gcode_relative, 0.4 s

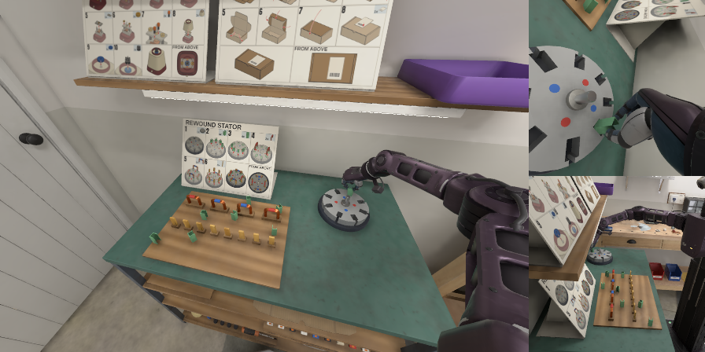R 596 -417 936, 15 -32 -93, 69 71 -14, 5, tips 12 27 104, 13 52 105, 5 37 56, -8 35 49, -18 34 45. Base. Head -7 39. Camera 136 -15 1416, 77 -10 -63, -13 -99 0

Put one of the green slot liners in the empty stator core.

G91 G1 X-5.2 Y-1.9 Z-12.8 A4.1 B-4.3 C-0.2 S0.0
